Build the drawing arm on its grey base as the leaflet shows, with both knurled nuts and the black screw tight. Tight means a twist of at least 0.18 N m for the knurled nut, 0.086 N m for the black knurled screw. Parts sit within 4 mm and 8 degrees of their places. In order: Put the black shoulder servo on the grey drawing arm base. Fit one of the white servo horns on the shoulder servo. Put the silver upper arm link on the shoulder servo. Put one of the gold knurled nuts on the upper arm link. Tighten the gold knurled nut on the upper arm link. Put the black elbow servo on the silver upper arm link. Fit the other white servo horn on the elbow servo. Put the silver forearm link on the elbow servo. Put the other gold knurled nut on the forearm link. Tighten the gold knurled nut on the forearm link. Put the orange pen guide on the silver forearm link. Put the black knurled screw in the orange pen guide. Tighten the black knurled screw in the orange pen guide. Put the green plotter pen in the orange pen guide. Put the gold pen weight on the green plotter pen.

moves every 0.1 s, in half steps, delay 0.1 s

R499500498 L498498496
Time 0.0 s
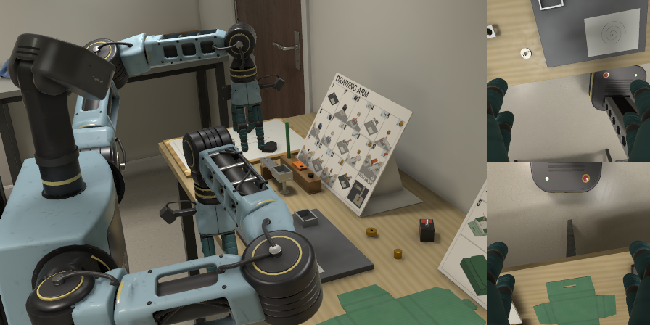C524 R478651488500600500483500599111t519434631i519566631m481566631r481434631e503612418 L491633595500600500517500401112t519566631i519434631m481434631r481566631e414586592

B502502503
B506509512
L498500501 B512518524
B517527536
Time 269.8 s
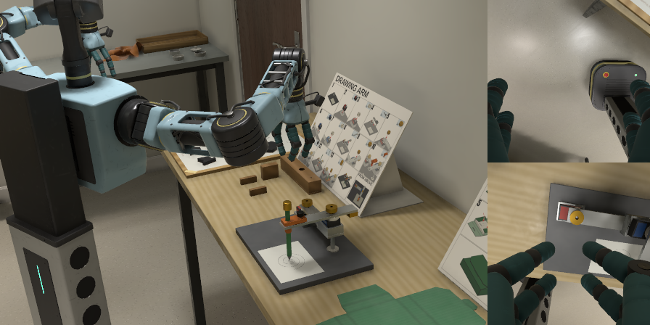C524 R517652610500600499549500413025t519480631i519521631m481520631r481479631e488613541 L365633759500600500577500437112t519566631i519434631m481434631r481566631e309586707

hold
hold
hold
hold
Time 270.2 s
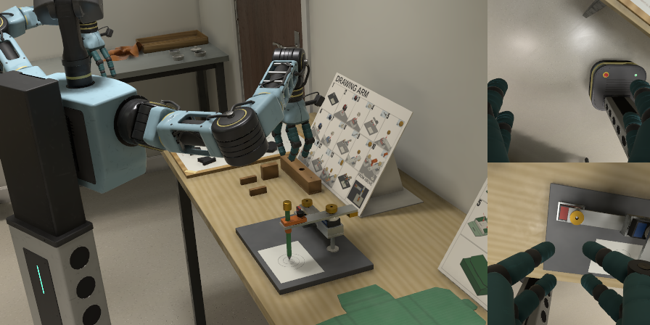C524 R517652610500600499549500413025t519480631i519521631m481520631r481479631e488613541 L365633759500600500577500437112t519566631i519434631m481434631r481566631e309586707

done
